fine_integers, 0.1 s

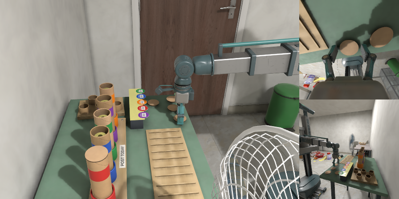R 718 -91 17, 0 0 -100, -18 -98 0, 67. Base. Camera 923 723 599, -8 -85 -51, -100 9 0
71825,-9141,1677,-31273,2812,3,6724,0,0,0

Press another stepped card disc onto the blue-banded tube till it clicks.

71825,-9141,1577,-31285,2675,3,4421,-20,-1,0
